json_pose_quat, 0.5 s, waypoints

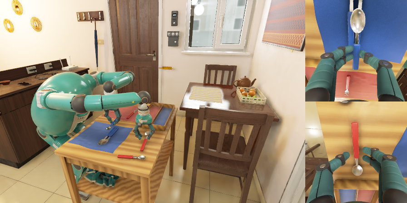R 681 -172 809, -1 0 -100, -99 -11 1, 31, tips 0 -25 146, 12 23 146, -12 23 146. L 440 -93 823, 0 0 -100, -100 -5 0, 13, tips 0 16 145, 12 -14 146, -12 -14 146. Base. Camera 969 -906 1356, -28 88 -39, 95 30 -1
{"right": {"position": [0.681, -0.172, 0.809], "rotation": [0.002, 0.745, -0.667, -0.002], "gripper": 0.031, "thumb": [0.000, -0.025, 0.146], "index": [0.012, 0.023, 0.146], "middle": [-0.012, 0.023, 0.146]}, "left": {"position": [0.440, -0.093, 0.823], "rotation": [0.001, -0.724, 0.689, 0.001], "gripper": 0.013, "thumb": [0.000, 0.016, 0.145], "index": [0.012, -0.014, 0.146], "middle": [-0.012, -0.014, 0.146]}, "base": [0.000, 0.000, 0.000]}

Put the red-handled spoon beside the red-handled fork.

{"right": {"rotation": [0.000, 0.745, -0.667, 0.000], "gripper": 0.032}, "left": {"position": [0.445, -0.135, 0.817], "rotation": [0.001, -0.702, 0.712, -0.005], "gripper": 0.000, "thumb": [0.000, 0.000, 0.138], "index": [0.012, -0.002, 0.141], "middle": [-0.012, -0.002, 0.142]}}
